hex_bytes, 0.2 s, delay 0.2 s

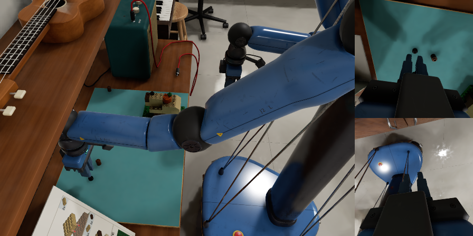R 200 702 761, -1 100 0, 8 0 100, 18. L -267 740 427, 0 100 0, 13 0 99, 13. Base. Camera 1510, 1 76 65, 100 -1 0

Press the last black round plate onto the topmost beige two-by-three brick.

800800800800800800CEA7FE7F6877800800800DDA800800800
